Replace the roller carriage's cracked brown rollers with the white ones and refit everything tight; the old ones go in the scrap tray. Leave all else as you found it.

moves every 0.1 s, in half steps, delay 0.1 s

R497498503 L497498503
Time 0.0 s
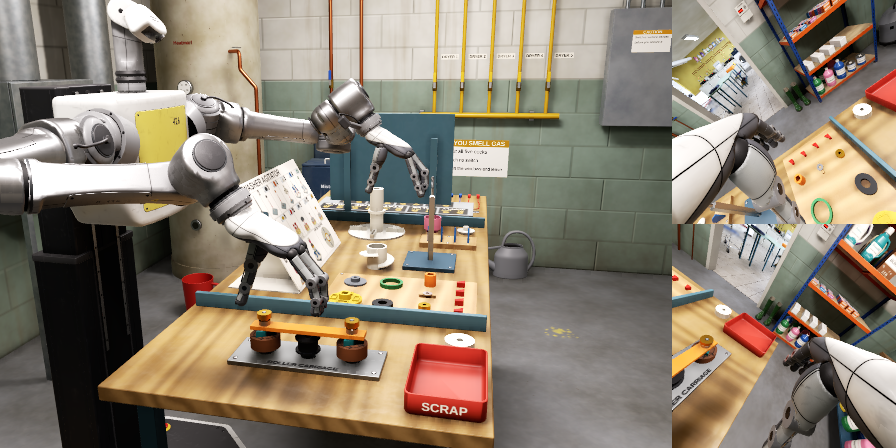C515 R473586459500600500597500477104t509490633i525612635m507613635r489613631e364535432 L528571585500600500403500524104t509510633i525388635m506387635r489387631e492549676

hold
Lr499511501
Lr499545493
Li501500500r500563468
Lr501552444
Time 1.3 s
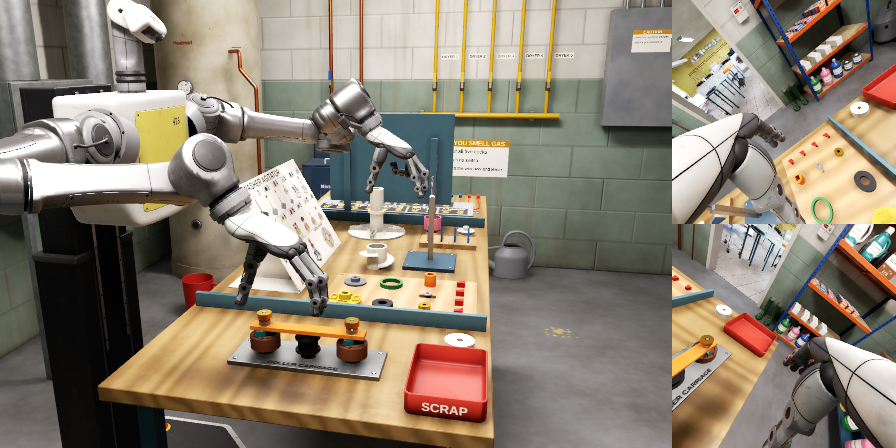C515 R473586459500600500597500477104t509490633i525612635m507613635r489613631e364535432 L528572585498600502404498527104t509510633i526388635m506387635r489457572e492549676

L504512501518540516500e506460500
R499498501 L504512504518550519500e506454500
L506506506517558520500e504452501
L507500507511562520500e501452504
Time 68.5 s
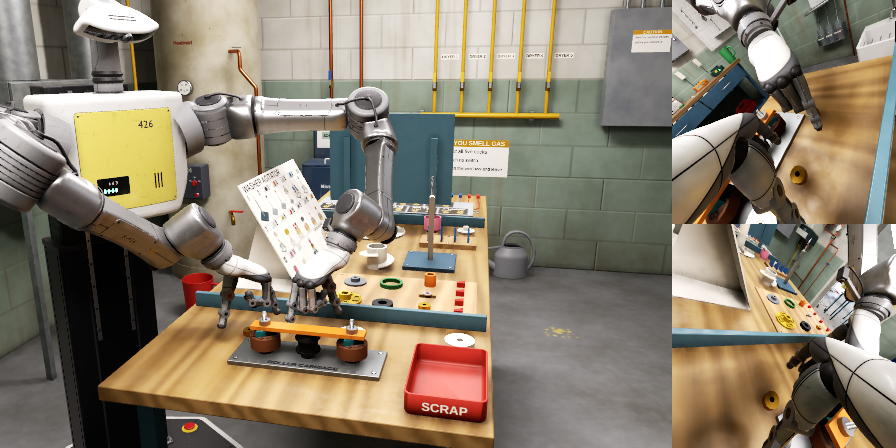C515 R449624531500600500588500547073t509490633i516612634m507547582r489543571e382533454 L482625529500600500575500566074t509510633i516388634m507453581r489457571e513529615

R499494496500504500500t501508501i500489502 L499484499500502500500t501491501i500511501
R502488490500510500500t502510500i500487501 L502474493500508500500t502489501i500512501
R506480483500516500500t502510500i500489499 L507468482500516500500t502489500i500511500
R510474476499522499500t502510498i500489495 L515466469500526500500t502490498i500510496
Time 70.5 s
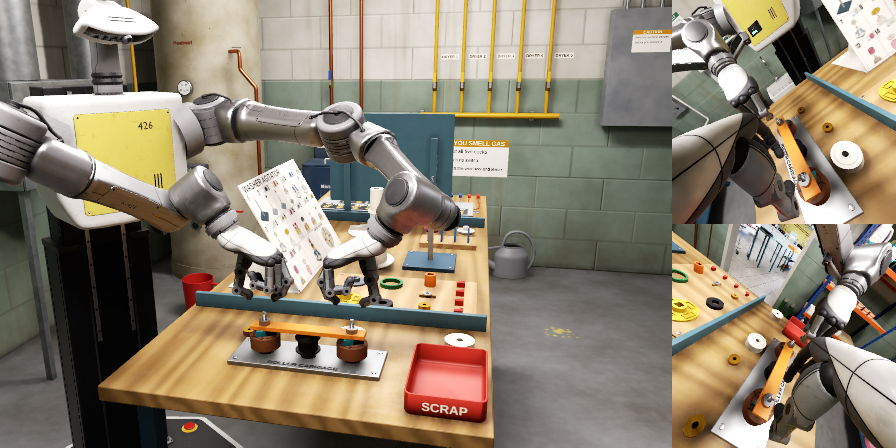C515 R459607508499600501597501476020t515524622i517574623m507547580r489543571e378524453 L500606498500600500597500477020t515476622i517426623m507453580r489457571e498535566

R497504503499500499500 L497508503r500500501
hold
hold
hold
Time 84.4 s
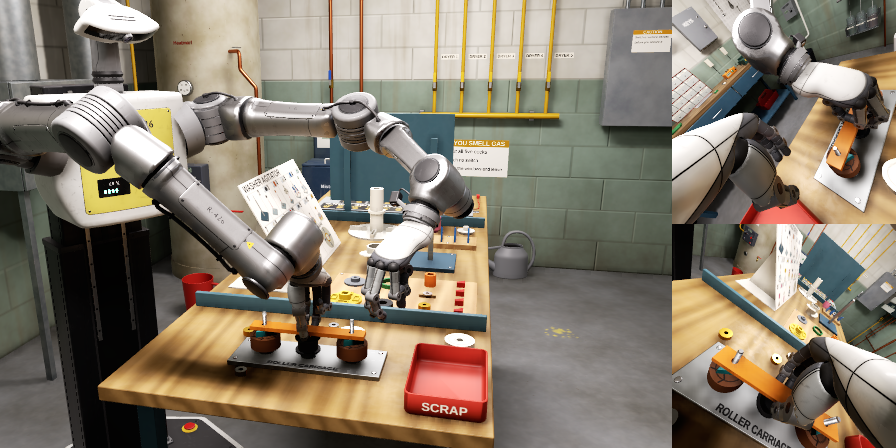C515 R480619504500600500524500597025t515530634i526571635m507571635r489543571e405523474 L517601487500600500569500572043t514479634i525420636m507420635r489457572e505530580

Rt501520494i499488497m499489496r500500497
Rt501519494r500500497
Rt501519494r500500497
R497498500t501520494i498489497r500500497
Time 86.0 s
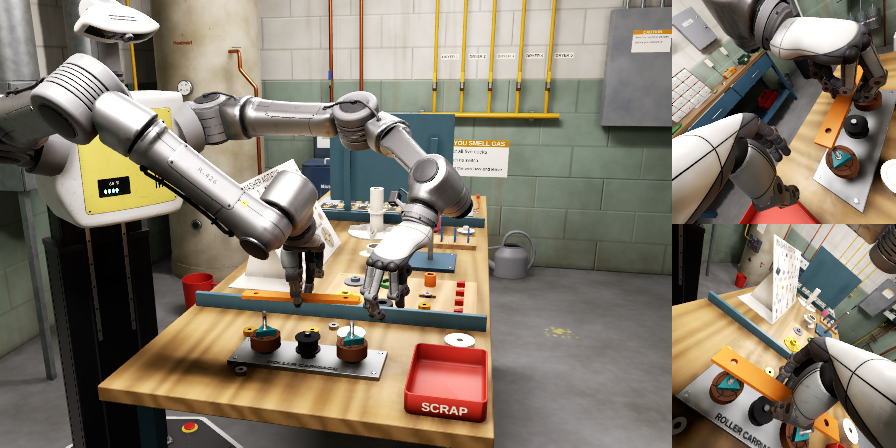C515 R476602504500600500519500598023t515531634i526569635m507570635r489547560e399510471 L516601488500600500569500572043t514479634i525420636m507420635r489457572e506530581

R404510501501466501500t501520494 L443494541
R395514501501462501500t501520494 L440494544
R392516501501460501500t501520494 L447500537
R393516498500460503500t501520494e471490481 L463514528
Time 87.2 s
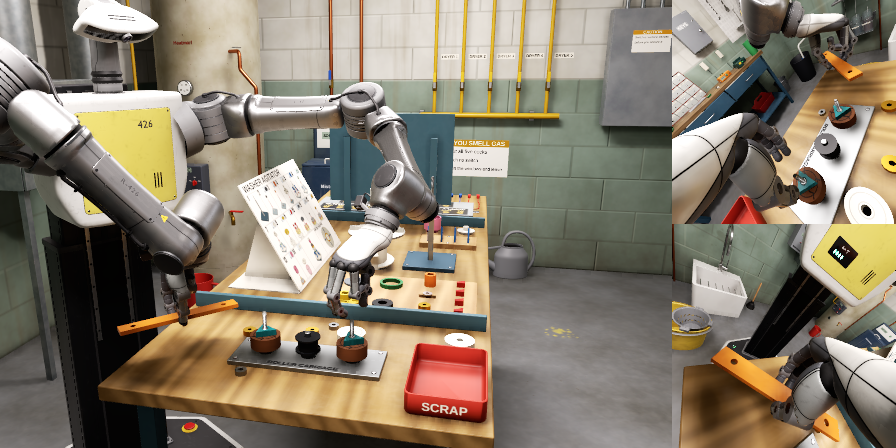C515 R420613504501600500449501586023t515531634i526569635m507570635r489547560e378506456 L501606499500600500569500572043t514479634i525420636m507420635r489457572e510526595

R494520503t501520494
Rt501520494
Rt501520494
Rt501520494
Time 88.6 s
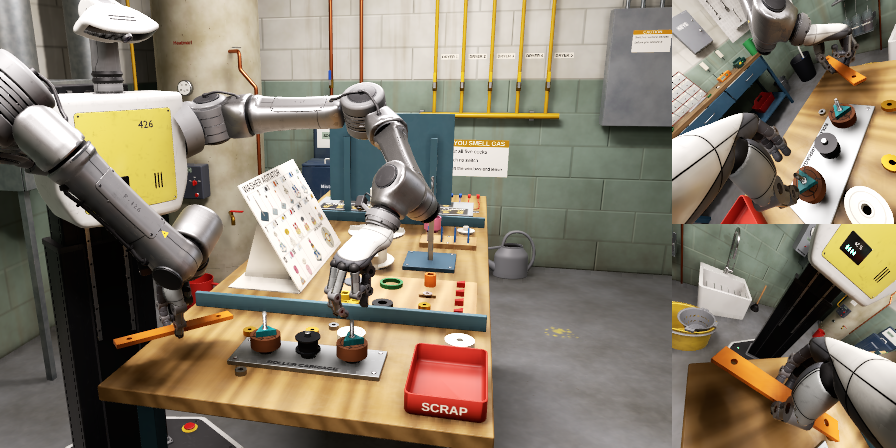C515 R418618504500600500447500585023t515531634i526569635m507570635r489547560e380510456 L501606499500600500569500572043t514479634i525420636m507420635r489457572e510526595

Rt501520494 L497516500
Rt501520494 L497532500500498500500
Rt501520494 L497544500t500498500i500503500m500502500
Rt501520494 L497548500t501494500i500506500m500505500
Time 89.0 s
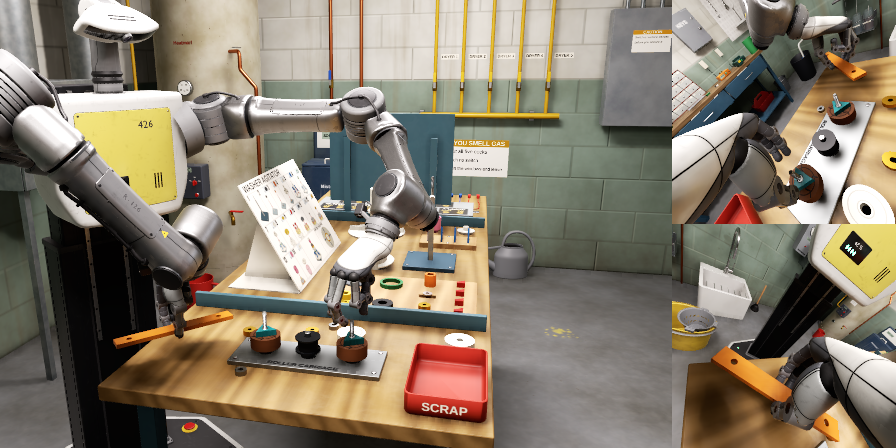C515 R418618504500600500447500585023t515531634i526569635m507570635r489547560e380510456 L501611499499600500569500573043t514479634i525420636m507420635r489457572e510528594

Rt501520494 L497546500t501491500i500509500m500508500
Rt501520494 L497534500t502490500i500510500m500510500
R497498500t501520494 L499520501t502491500i500506500m500505500
Rt501520494 L499508501t501496500i500505500m500505500
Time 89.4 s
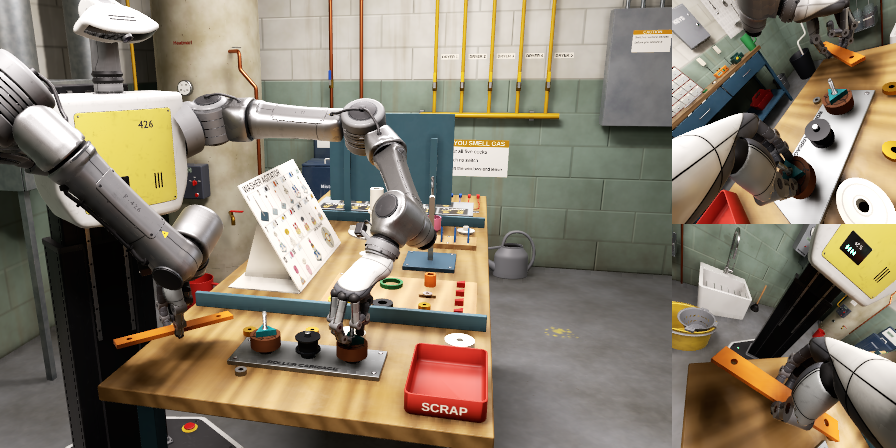C515 R418618504500600500447500585023t515531634i526569635m507570635r489547560e380510456 L501620499499600500569500573023t515469634i525430636m507430635r489457572e510535593

Rt501520494 Lt500499499i500502499m500501499
Rt501520494 Lt500495498i499504499m499503499r500500498
Rt501520494 Lt501490497i499506498m499504498r500500497
Rt501520494 Lt501490497r500500497
Rt501520494 Lt501490497i499507498m500505498r500500497
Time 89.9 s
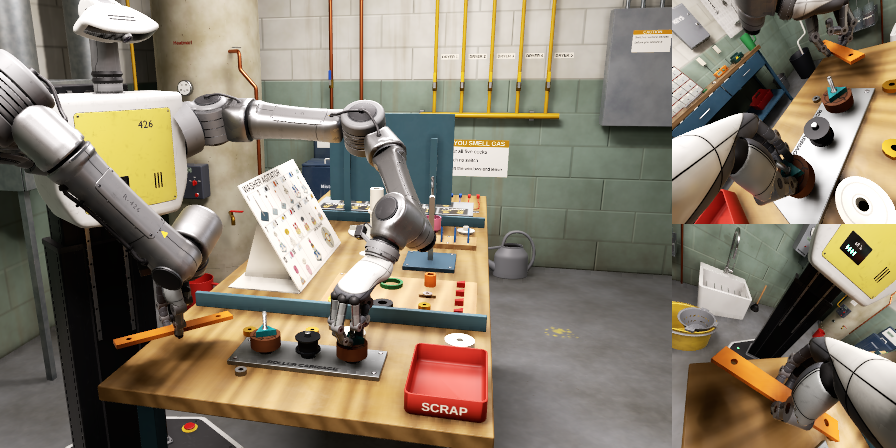C515 R418618504500600500447500585023t515531634i526569635m507570635r489547560e380510456 L501620499500600500568500573020t516468634i526432636m506431635r489457570e510536593

Rt501520494 Lt501490498m500504499r500500497
Rt501520494 Lt500491498r500500497
Rt501520494 Lt500491498r500500497
Rt501520494 L497490500t500490498r500499497
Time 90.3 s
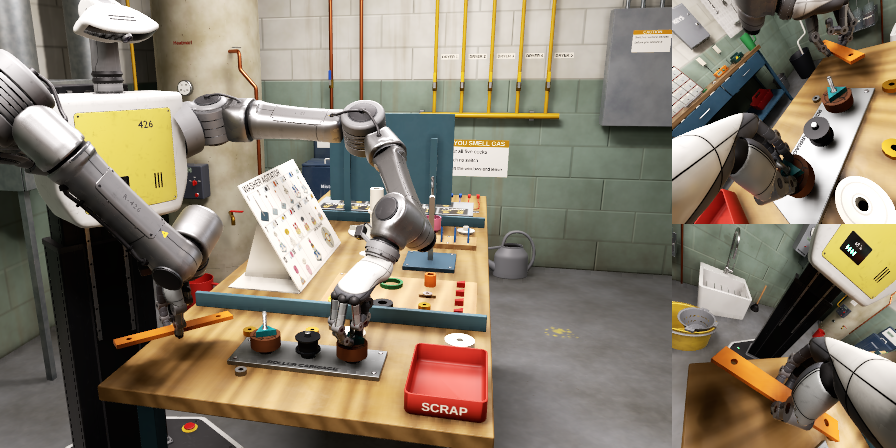C515 R418618504500600500447500585023t515531634i526569635m507570635r489547560e380510456 L501621499500600500568500573019t516467634i526433635m506432635r489457566e510536593

Rt501520494 L497480500t500490498r500499497
Rt501520494 L497464500t500490497r500499497
Rt501520494 L499454501t500490497r500499498
Rt501520494 L499450501t500490497r500499498
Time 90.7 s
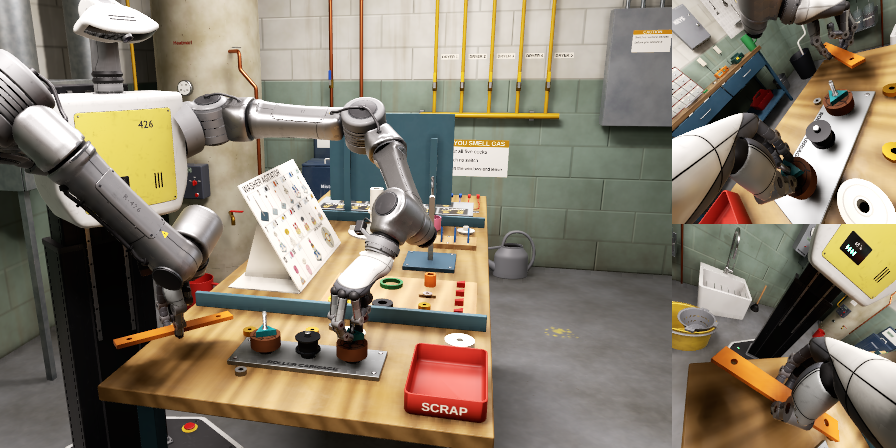C515 R418618504500600500447500585023t515531634i526569635m507570635r489547560e380510456 L501617499500600500568500573019t516467634i526433635m506432635r489456562e510533593

Rt501520494 L497452503t500490497r500499499
Rt501520494 L500450503t500491497r500498499
Rt501520494 L504456507501496499500t500491497
Rt501520494 L512472513500492500500t500491498
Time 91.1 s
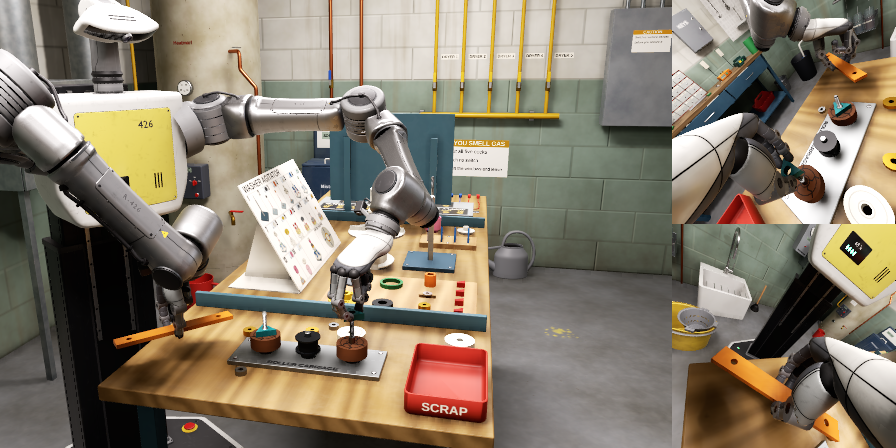C515 R418618504500600500447500585023t515531634i526569635m507570635r489547560e380510456 L501607499500600500568500573019t516467634i526433635m506432635r489454560e510527595

Rt501520494 L519496520500488500500t500490498
Rt501520494 L530520532500484500500t500490498
Rt501520494 L539540540500480500500t500490497
Rt501520494 L547552546500474500500t500490497
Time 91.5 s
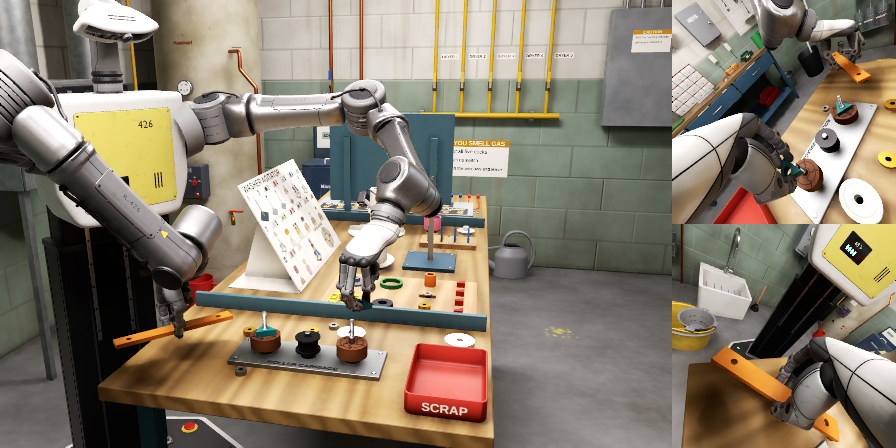C515 R418618504500600500447500585023t515531634i526569635m507570635r489547560e380510456 L506606503500600500562500578019t516467634i526433635m506432635r489453560e511525600

Rt501520494 L553556549500472500500t500490497
Rt501520494 L554558551500472500500t500491497
Rt501520494 L549556548499474499500t500491497
Rt501520494 L539548540499478499500t500490498
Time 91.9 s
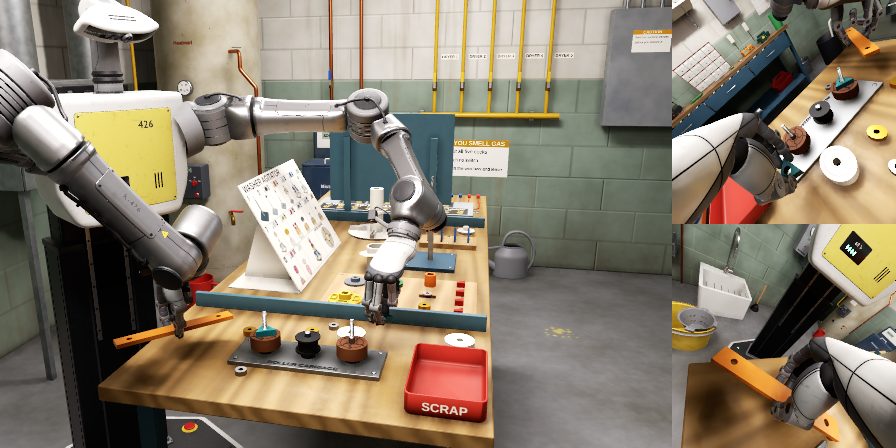C515 R418618504500600500447500585023t515531634i526569635m507570635r489547560e380510456 L517618513499600500546500589019t516467634i526433635m506432635r489453560e513531609

Rt501520494 L528542529501484499500t500490498
Rt501520494 L515538516501490499500t500490498
Rt501520494 L503536506t500493498i499504499m500503499
Rt501520494 L499528501t500498500i500501500m500501500
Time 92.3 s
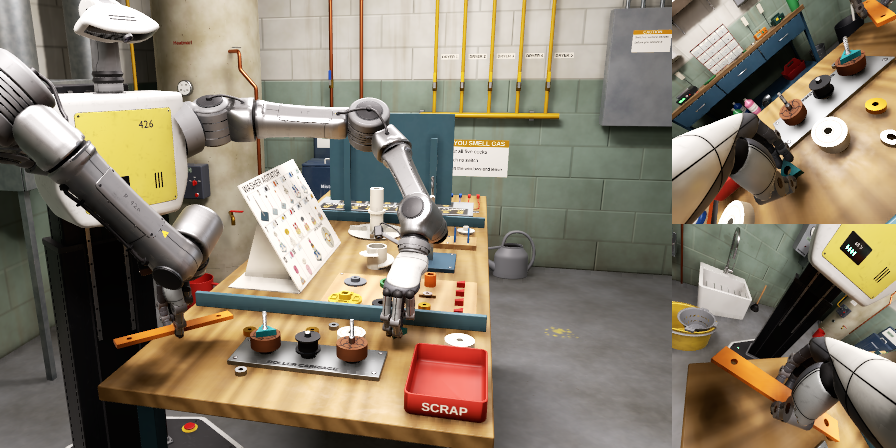C515 R418618504500600500447500585023t515531634i526569635m507570635r489547560e380510456 L524628519500600500534500594019t516467634i526433635m506432635r489453560e513536614

Rt501520494 L497518500t500501500i500499500m500499500
Rt501520494
Rt501520494 Lt500501500i500499500m500499500
Rt501520494 Li500499500m500498500
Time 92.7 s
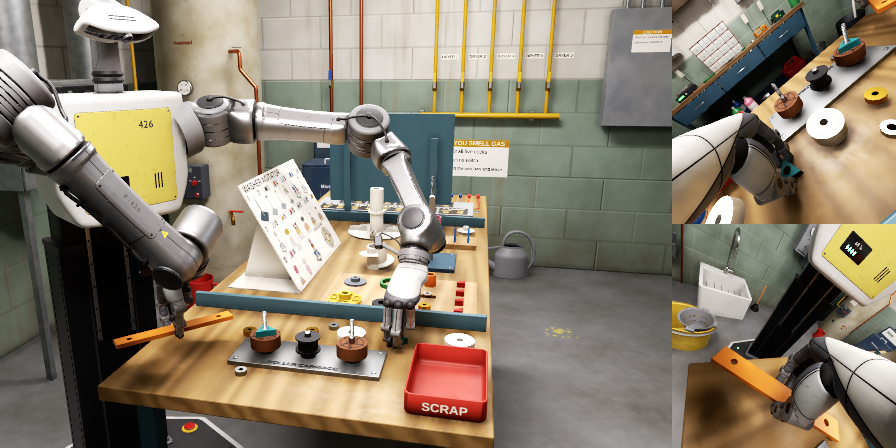C515 R418618504500600500447500585023t515531634i526569635m507570635r489547560e380510456 L524632519500600500534500594021t515469634i526431635m506431635r489453560e513540614

Rt501520494 Lt500503500i500497500m500496500
Rt501520494 Lt499506500i500491500m500492500r500502503
Rt501520494 Lt499509500i499488500m500489501r500503507
Rt501520494 Li500492500m501493501r500503507
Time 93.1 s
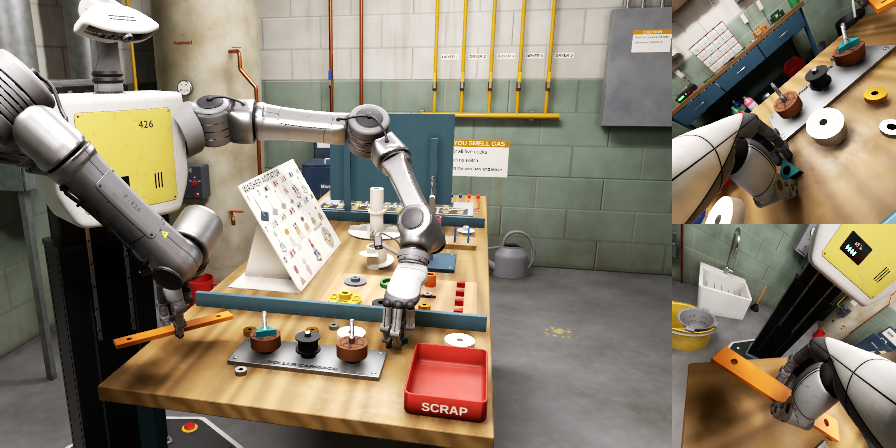C515 R418618504500600500447500585023t515531634i526569635m507570635r489547560e380510456 L524632519500600500534500594032t515473634i526425636m506425635r489454562e513540614

Rt501520494 Li500497500r500501506
Rt501520494 Lr500500504
Rt501520494 L497490500r500500503
Rt501520494 L497478500
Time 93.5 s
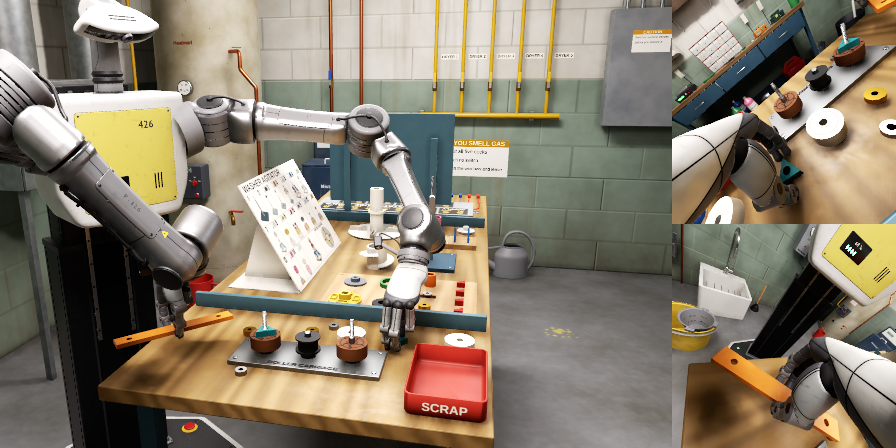C515 R418618504500600500447500585023t515531634i526569635m507570635r489547560e380510456 L524632519500600500534500594043t514479634i526420636m507420636r489456570e513540614

Rt501520494 L493462496500496500500r500500501
Rt501520494 L485452490500490500500m500499500
Rt501520494 L471446478500480500500t499504500i500496500m500496500
Rt501520494 L458446465500470500500t499507500i500493500m500493500
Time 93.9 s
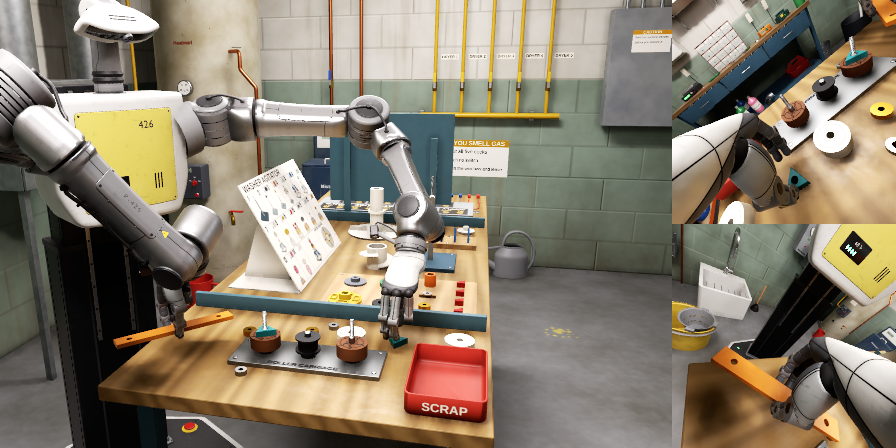C515 R418618504499600500447500585023t515531634i526569635m507570635r489547560e380510456 L522625518500600500529500596043t514479634i526420636m507419636r489456571e513534614

Rt501520494 L449446455500464500500t498510500i500490500m500490500
Rt501520494 L444446454500462500500t499509500i500491500m500492500
Rt501520494 L442444454500460500500
Rt501520494 L444444454500460500500
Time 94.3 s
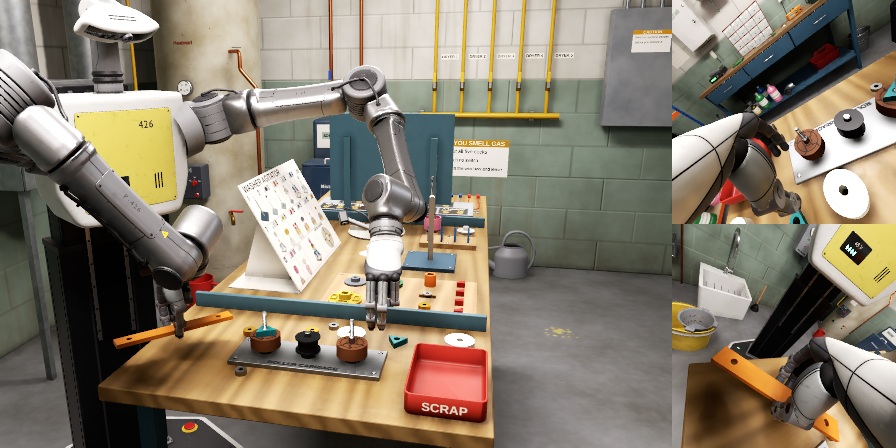C515 R418618504499600500447500585023t515531634i526569635m507570635r489547560e380510456 L512614509500600500503500600065t512490634i526408636m507409636r489456571e511517606

Rt501520494 L450448459500464500500
Rt501520494 L460458467501470499500
Rt501520494 L471478475501478499500
Rt501520494 L483498483501488501500
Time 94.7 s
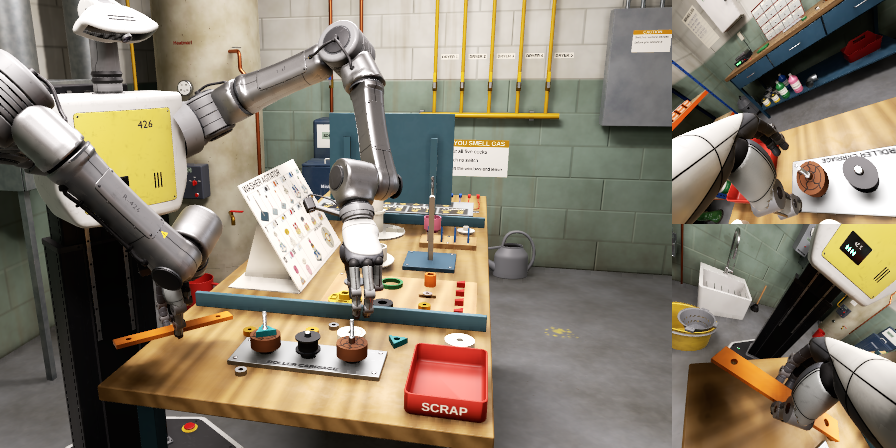C515 R418618503499600500447500585023t515531634i526569635m507570635r489547560e380510456 L502604500500600500479500598067t512491634i526407636m507408636r489456571e500493588

Rt501520494 L492516491500494503500
Rt501520494 L497522500e502522482
Rt501520494 L497516503
Rt501520494
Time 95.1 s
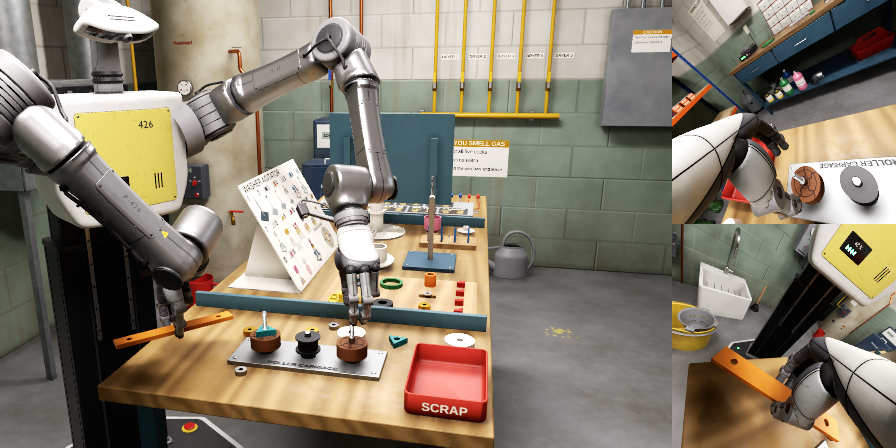C515 R418618504499600500447500585023t515531634i526569635m507570635r489547560e380510456 L501608499498600499475500597067t512491634i526407636m507408636r489456571e496491581

Rt501520494
Rt501520494
Rt501520494
Rt501520494
Rt501520494
Rt500520494
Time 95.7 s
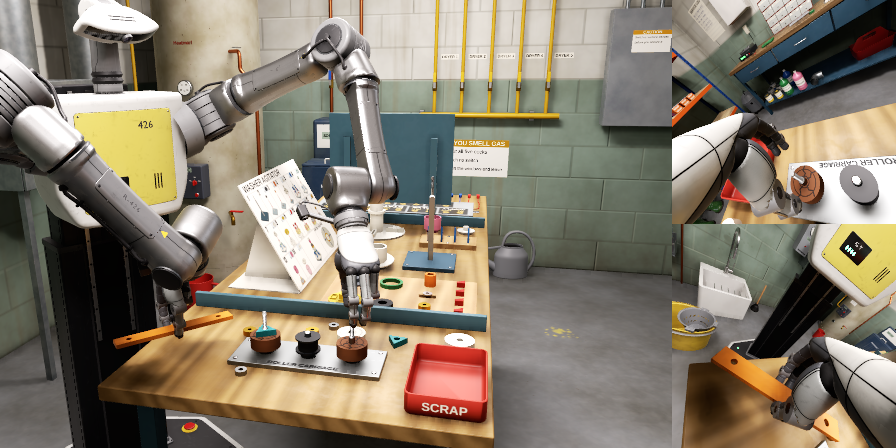C515 R418618503500600500447500585023t515531634i526569635m507570635r489547560e380510456 L501608499499600500475500597067t512491634i526407636m507408636r489456571e496492580

Rt500520494
Rt500520494
Rt500520494
Rt500520494
Rt500520494
Rt500520494
Rt500520494
Rt500520494
Rt500520494
Rt500520494
Rt500520494 L497498500
Rt500520494 L492496494497502500500
Rt500520494 L481494483494504503500
Rt500520494 L470490468487504504500
Rt500520494 L464486457481504507500e522540512
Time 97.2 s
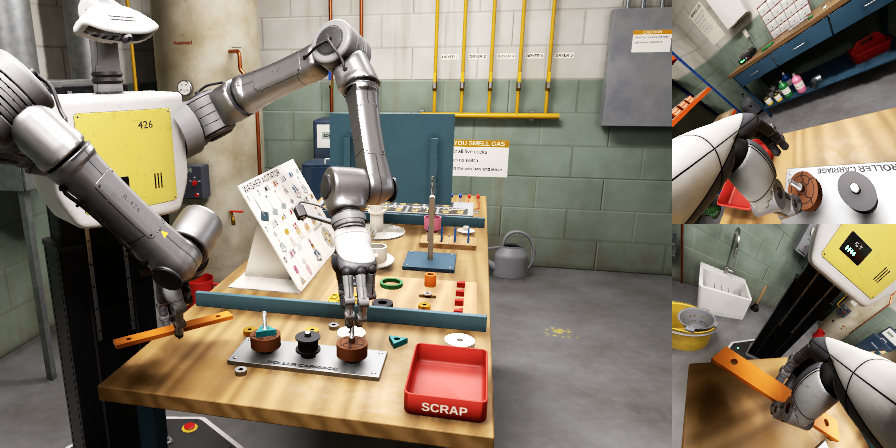C515 R418618504500600500447500585023t515531634i526569635m507570635r489547560e380510456 L499607496497600497476502597067t512491634i526407636m507408636r489456571e497493580

Rt500520494 L460478450477504505500e531552520
Rt500520494 L466472447476502504500e533558526
Rt500520494 L476468449474498502500e533566526
Rt500520494 L492466455476494498500e533572532
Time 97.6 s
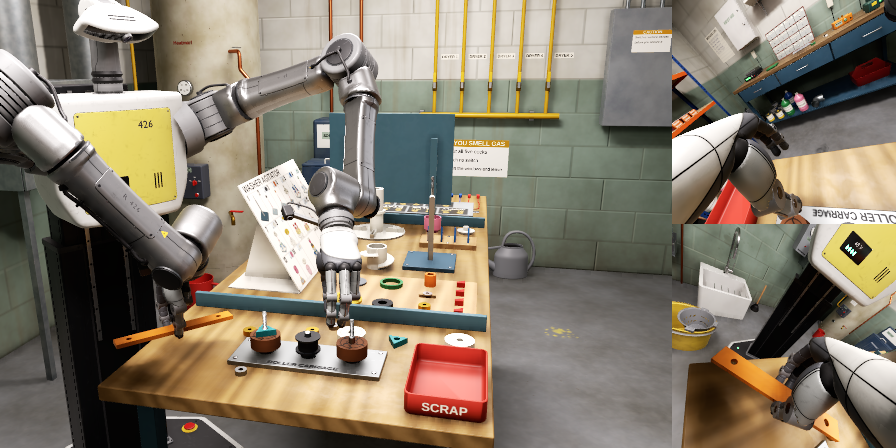C515 R418618504500600500447500585023t515531634i526569635m507570635r489547560e380510456 L491603484494598482478516596067t512491634i526407636m507408636r489456571e501500583

Rt500520494 L508468468482490495500e533574537
Rt500520494 L523474486489486494500e530574540
Rt500520494 L532484505497484494500e526570542
Rt500520494 L535498522507488493500e523572544
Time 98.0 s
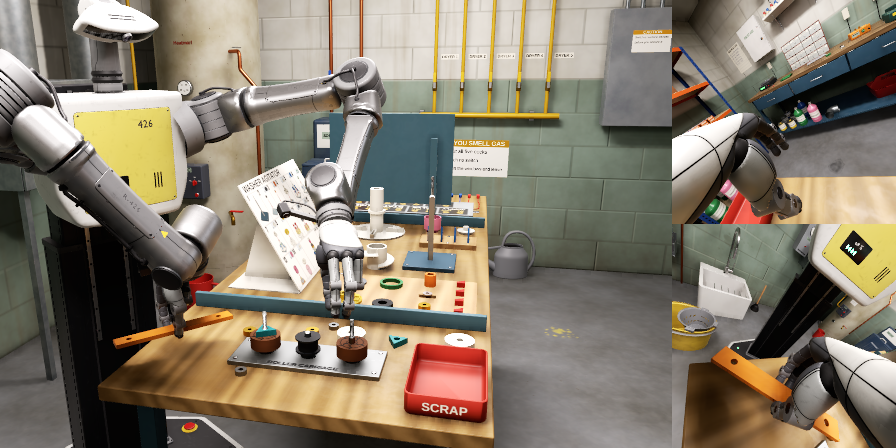C515 R418618503500600500447500585023t515531634i526569635m507570635r489547560e380510456 L494597478499596472471527592067t512491634i526407636m507408636r489456571e507512590

Rt500520494 L530508537516492493500e518564541
Rt500520494 L525514549521496496500e515558541
Rt500520494 L516516554524502499500e511546537
Rt500520494 L509516555523506500500e506542533
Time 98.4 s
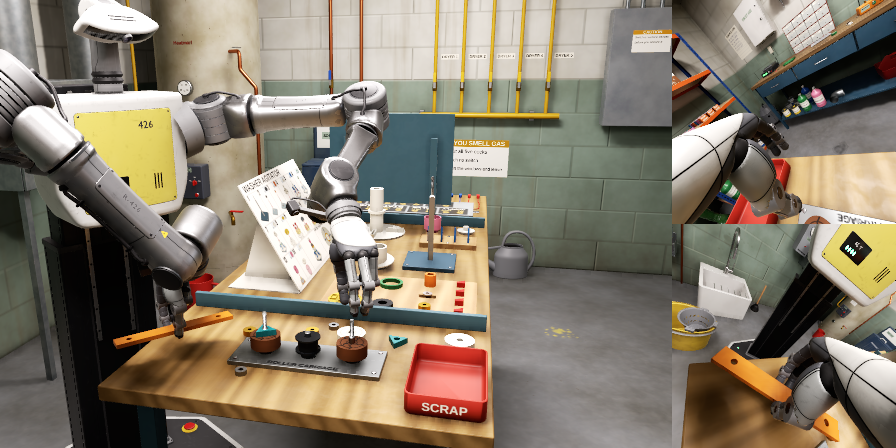C515 R418618503500600500447500585023t515531634i526569635m507570635r489547560e380510456 L501599487502599484467516593067t512491634i526407636m507408636r489456571e511525600

Rt500520494 L499516551521508502500e505536528
Rt500520494 L496512542518508502500e505524520
Rt500520494 L495508530513508502500e503514511
Rt500520494 L495502515507506502500e503506503
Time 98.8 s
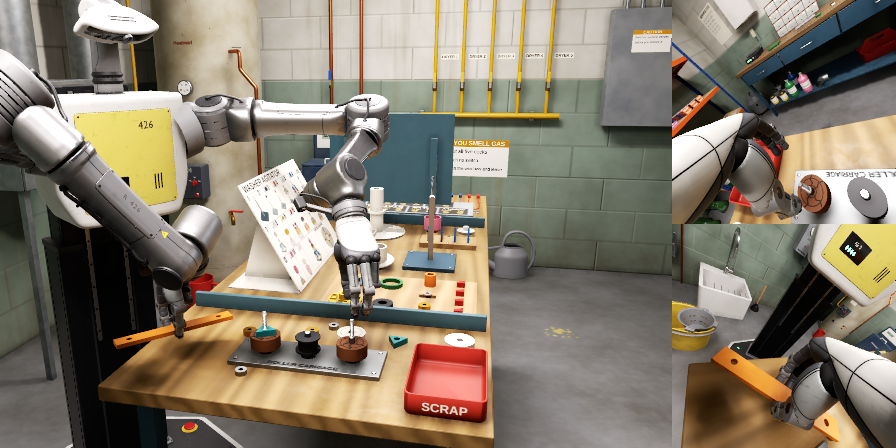C515 R418618504500600500447500585023t515531634i526569635m507570635r489547560e380510456 L501603497500600498473502596067t512491634i526407636m507408636r489456571e513532608

Rt500520494 L497502508
Rt500520494
Rt500520494
Rt500520494
Rt500520494
Rt500520494 L496506501
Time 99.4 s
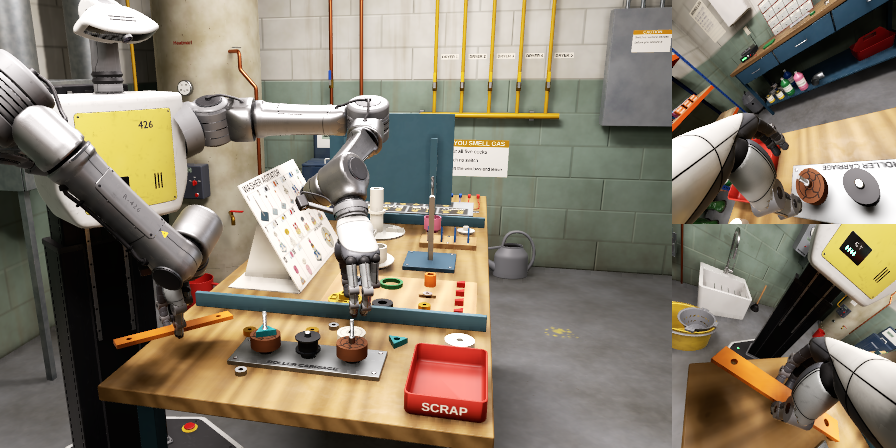C515 R418618504500600500447500585023t515531634i526569635m507570635r489547560e380510456 L501603499499600500475500597067t512491634i526407636m507408636r489456571e513533609

Rt500520494 L496518501500500497500
Rt500520494 L496536501
Rt500520494 L497552503
Rt500520494 L497560503
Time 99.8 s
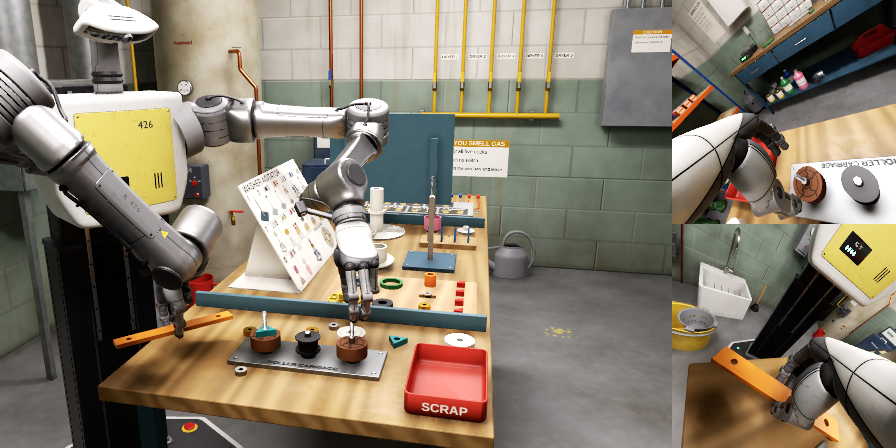C515 R418618504500600500447500585023t515531634i526569635m507570635r489547560e380510456 L501607499501600500475500597067t512491634i526407636m507408636r489456571e513536609

Rt500520494 L499558501t500498500i500501500m500502500
Rt500520494 L497554500t501494500i500505500m500506500
Rt500520494 L496550501t501491500i500508500m500509500
Rt500520494 L497538503t502490500i500510500m500510500
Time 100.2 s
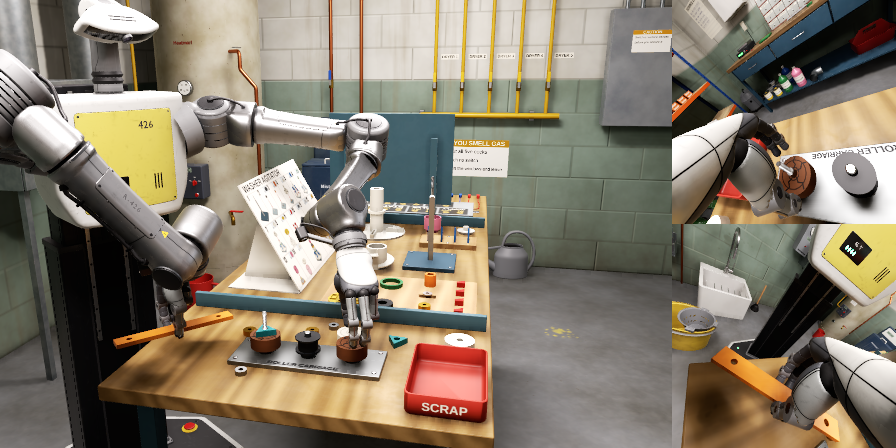C515 R418618504500600500447500585023t515531634i526569635m507570635r489547560e380510456 L501620499500600500475500597063t512489634i526409636m507410636r489456571e512545608

Rt500520494 L499524501t501492500i500505500m500506500
Rt500520494 Lt500502500i500505500m500499499
Rt500520494 Lt500494499m499505498
Rt500520494 Lt501485498i499507499m499509498r500500497
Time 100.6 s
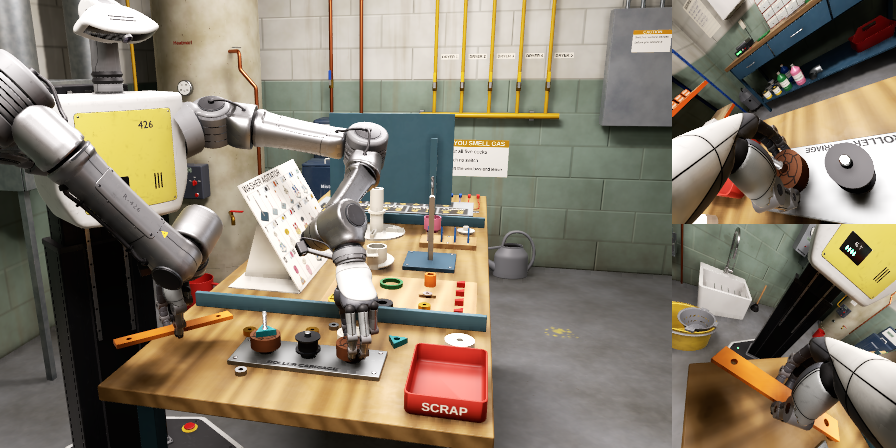C515 R418618504500600500447500585023t515531634i526569635m507570635r489547560e380510456 L501625499501600500475500597051t513483634i526416636m507416636r489456571e511549608

Rt500520494 Lt502478496i499510498m499512497
Rt500520494 Lt501479496r500500497
Rt500520494 Lt502478495i499511498m500513497r500500497
Rt500520494 Lt501478495r500500497
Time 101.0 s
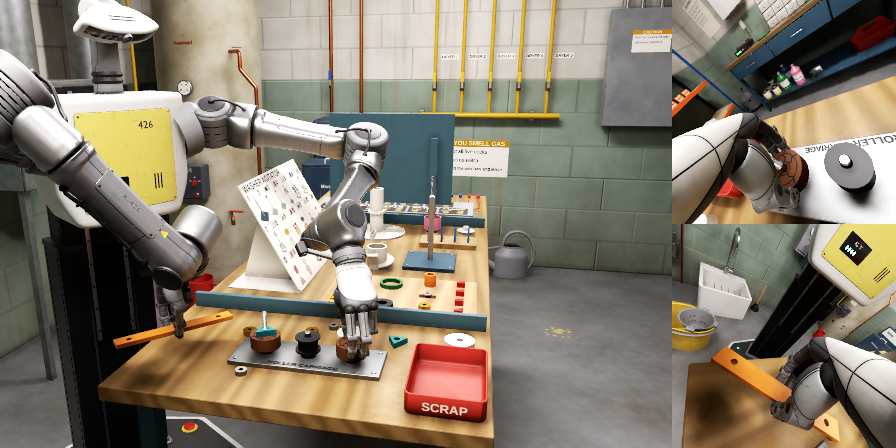C515 R418618504500600500447500585023t515531634i526569635m507570635r489547560e380510456 L501626499501600500475500597048t513482634i526417635m506417635r489456568e511549608

Rt500520494 Lt501478496r500500497
Rt500520494 Lt501478496r500499497
Rt500520494 L499490501t501478496r500499497
Rt500520494 L499478501t501478496r500499497e502482493
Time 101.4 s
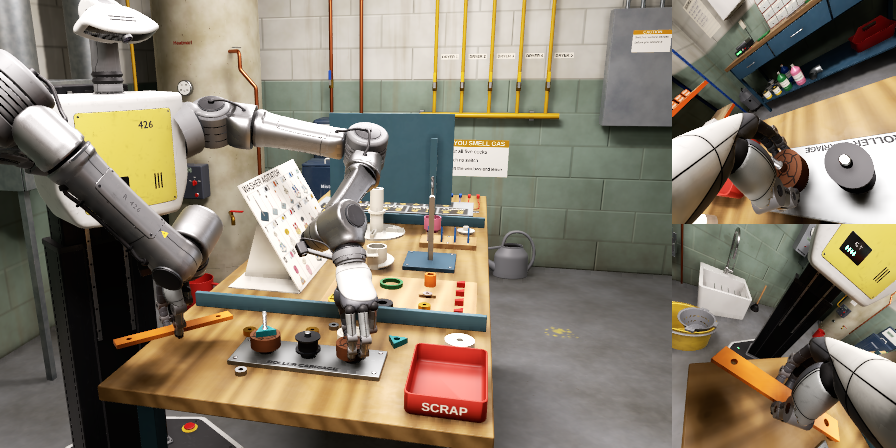C515 R418618504500600500447500585023t515531634i526569635m507570635r489547560e380510456 L501626499501600500475500597048t513482634i526417635m507417635r489456564e511549608

Rt500520494 L497460500t501478496e504468499
Rt500520494 L496444501t501478496r500499498e504462496
Rt500520494 L496438501t501478495e504458499
Rt500520494 L497436500t501478495r499499499e503458497
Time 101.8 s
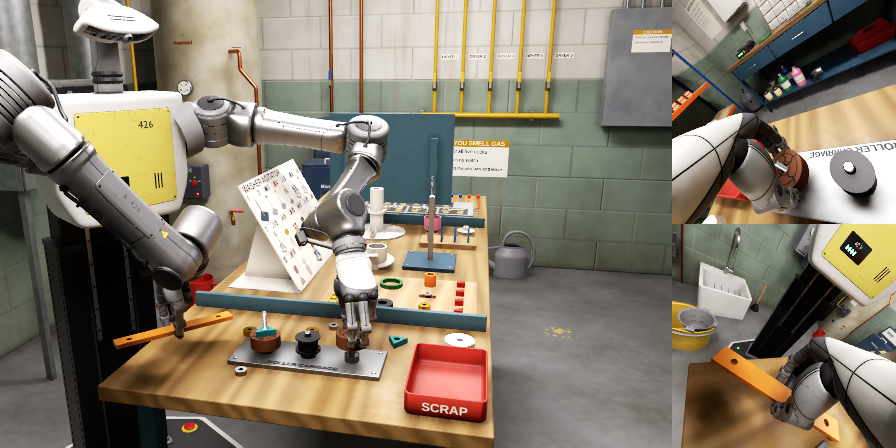C515 R418618504500600500447500585023t515531634i526569635m507570635r489547560e380510456 L501619499501600500475500597048t513482634i526418635m507417635r489455561e512544608

Rt500520494 L497438500t501478495e503460494
Rt500520494 L501444499500498500500t501478496m500512497e501462496
Rt500520494 L509462492500494500500t501478496
Rt500520494 L520478481500490500500t501478496
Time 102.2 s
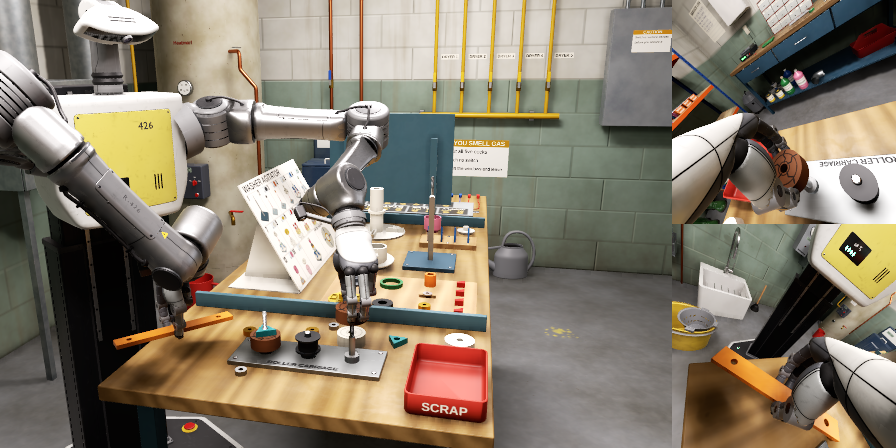C515 R418618504499600500447500585023t515531634i526569635m507570635r489547560e380510456 L501607499501600500474500597048t513482634i526418635m507417635r488454560e513535609

Rt500520494 L535502470501484501500t501478496
Rt500520494 L548512457500478500500t501478496
Rt500520494 L559520449499472499500t501478496
Rt500520494 L566522442499468499500t501478495
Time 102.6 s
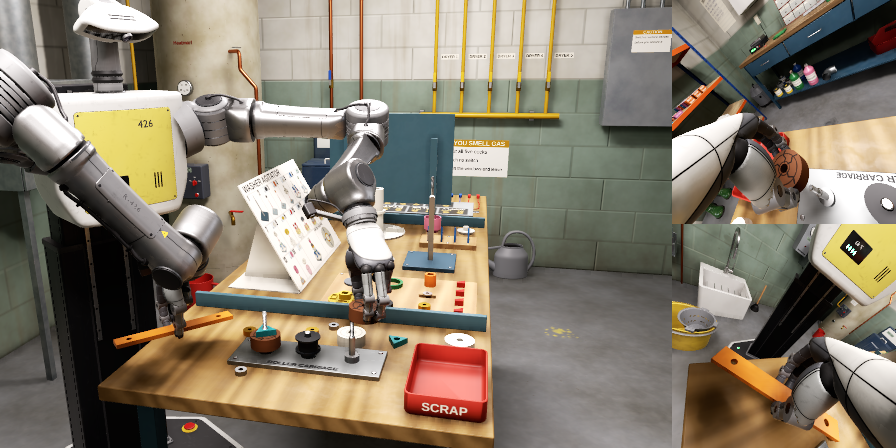C515 R418618504500600500447500585023t515531634i526569635m507570635r489547560e380510456 L508606493500600500463500593048t513482634i526418635m507417635r488454560e512536603

Rt500520494 L571522438499466499500t501478495e480528425
Rt500520494 L571522438500466497500t501478496e475528419
Rt500520494 L569522439500466497500t501478496e468532417
Rt500520494 L569522442500466497500t501478496e461534416
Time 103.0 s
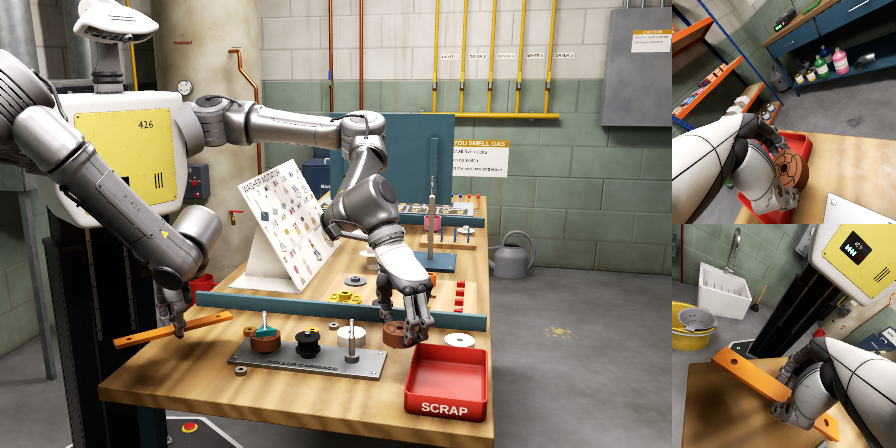C515 R418618504500600500447500585023t515531634i526569635m507570635r489547560e380510456 L523611480499600501443499582048t513482634i526418635m507417635r488454560e508541589

Rt500520494 L559520452497470497500t501478496e462528420
Rt500520494 L547516460497476497500t501478496
Rt500520494 L532508472499484496500t501478496
Rt500520494 L519504485500490497500t501478496
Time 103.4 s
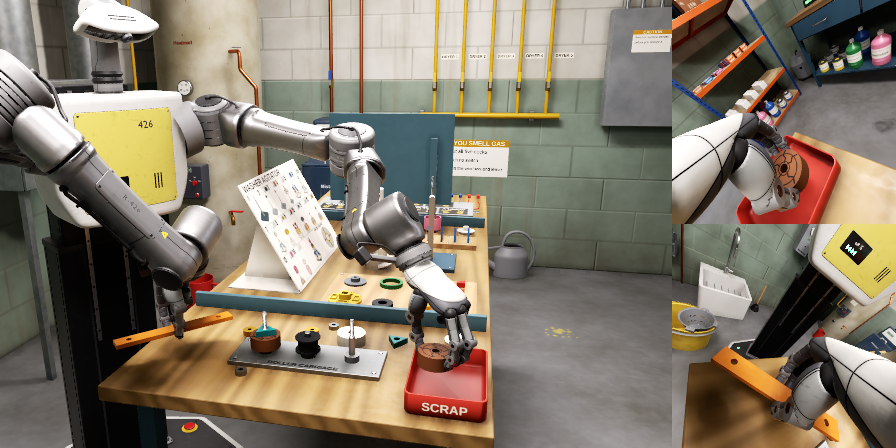C515 R418618503500600500447500585023t515531634i526569635m507570635r489547560e380510456 L536616469499600500427499568048t513482634i526418635m507417635r488454560e501546573

Rt500520494 Lt501478496
Rt500520494 L500498500t501478496
Rt500520494 Lt501478496
Rt500520494 L499498501499500499500t500478496
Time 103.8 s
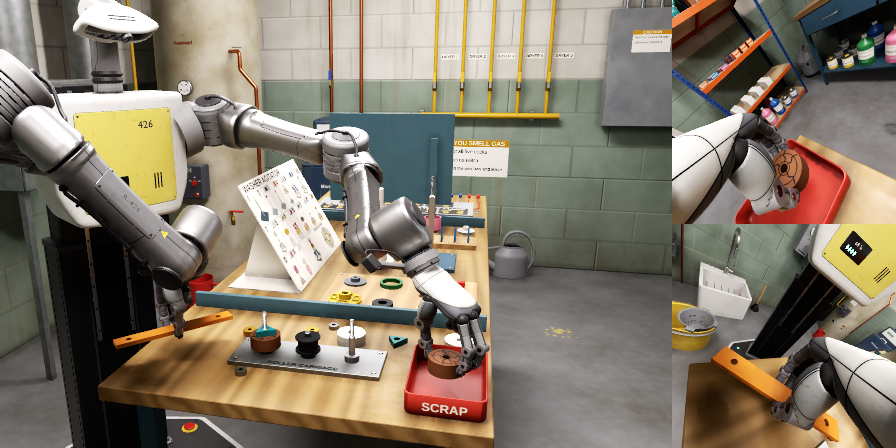C515 R418618503500600500447500585023t515531634i526569635m507570635r489547560e380510456 L538616467500600500424500565048t513482634i526418635m507417635r488454560e499547569

Rt500520494 Lt500478496
Rt500520494 Lt500478496
Rt500520494 L497498503t500477496
Rt500520494 L497506503t500477496
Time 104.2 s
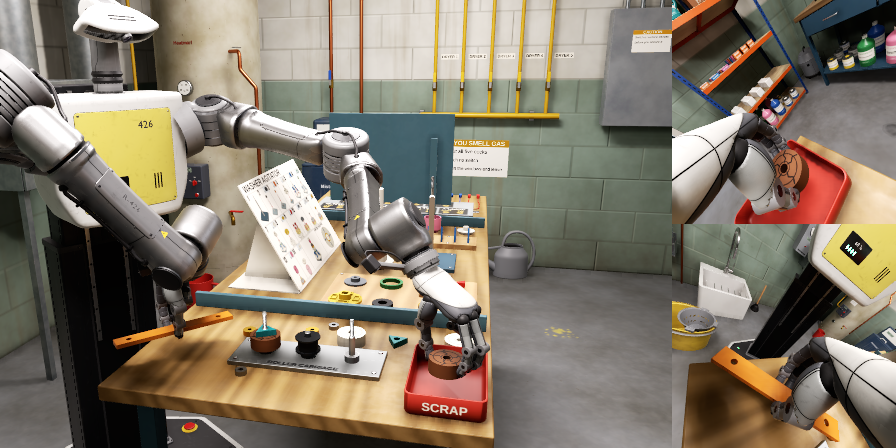C515 R418618503500600500447500585023t515531634i526569635m507570635r489547560e380510456 L539616466501600500424500565048t513482634i526418635m507417635r488454560e499548570

Rt500520494 L497516503t500478495
Rt500520494 L497532503t500478495
Rt500520494 L499546501t500478495
Rt500520494 L499546501t500478496
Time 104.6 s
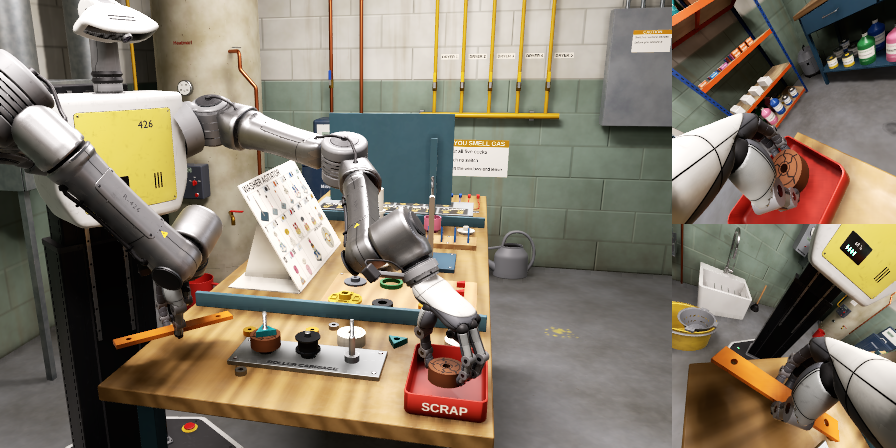C515 R418618503500600500447500585023t515531634i526569635m507570635r489547560e380510456 L539622467500600500424500565048t513482634i526418635m507417635r488454560e498550569

Rt500520494 L497540503t500483497i499508499m500509498
Rt500520494 L497526503t500494500i500503500m500503500
Rt500520494 L496516501t500501500i500499500m500499500
Rt500520494
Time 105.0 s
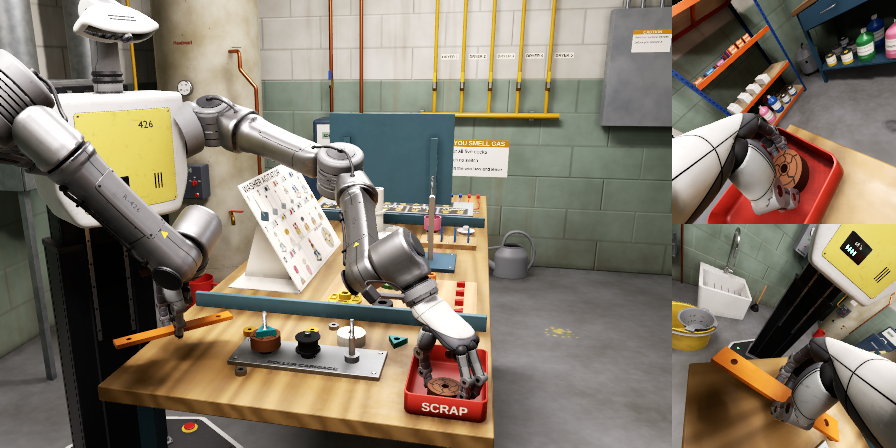C515 R418618503500600500447500585023t515531634i526569635m507570635r489547560e380510456 L539630466500600500424500565050t513483634i526417635m507417636r488454560e495556567

Rt500520494 Li500499500m500499500
Rt500520494 Lt500500499i500499500m500499500
Rt500520494 Lt500502500i500497500m500497500
Rt500520494 Lt499506500i500494500m500494500r500501503
Rt500520494 Lt499507500i500492500m500493500r500501506
